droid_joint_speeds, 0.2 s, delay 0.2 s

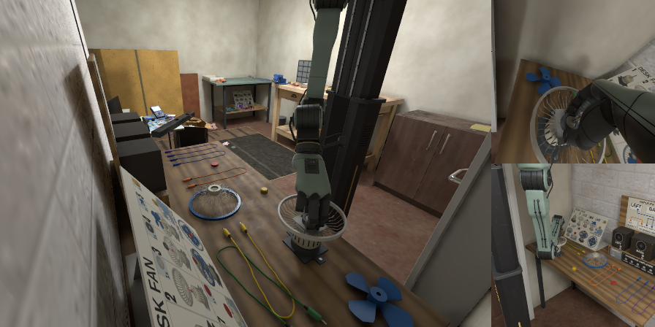R joints -55 4 101 9 -70 -14, 341 454 911, -1 0 -100, 37 93 0, 34, tips 18 29 148, 31 82 150, 8 83 150, -14 51 68. Torso joints 773. Camera 653 840 1301, -27 -85 -46, -96 29 3

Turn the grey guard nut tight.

[-0.33, 0.04, -0.03, -0.87, -0.23, 1.45, 0.83, 0.003, 0.006, -0.001, 0.001, -0.005, 0.002, 0.000, -0.005, -0.001, 0.000, 0.000, 0.000, 0.000]
